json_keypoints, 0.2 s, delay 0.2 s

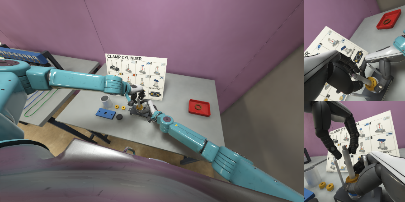R 423 183 77, 2 87 -50, 98 9 19, 32, tips 17 24 124, 21 66 124, 4 75 126. L 427 185 153, 0 1 -100, -93 36 1, 22, tips 15 -28 124, 24 -65 125, 6 -64 125. Base. Head 14 54. Camera 102 18 634, 57 14 -81, 25 -97 0
{"right": {"points": [421.5, 79.1, 137.0, 398.0, 180.5, 71.9, 448.8, 185.4, 81.9], "thumb": [16.5, 23.6, 124.4], "index": [21.1, 66.1, 124.4], "middle": [3.5, 75.0, 125.9]}, "left": {"points": [427.1, 183.1, 272.5, 407.1, 192.1, 152.7, 446.1, 177.2, 152.3], "thumb": [14.7, -27.7, 123.8], "index": [24.0, -64.6, 125.3], "middle": [5.7, -64.4, 125.0]}, "base": [0.0, 0.0, 0.000], "head": [0.249, 0.948]}

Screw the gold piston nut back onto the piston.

{"right": {"points": [421.8, 79.0, 137.5, 405.0, 181.1, 73.7, 442.6, 184.7, 81.2], "thumb": [16.5, 28.1, 123.9], "index": [21.1, 68.1, 124.8], "middle": [4.4, 68.5, 124.4]}, "left": {"points": [427.4, 184.7, 271.4, 414.3, 203.0, 151.6, 439.4, 167.1, 151.3], "thumb": [14.8, -26.7, 123.7], "index": [23.9, -65.4, 125.3], "middle": [6.7, -65.6, 125.0]}, "base": [0.1, -0.1, 0.000]}
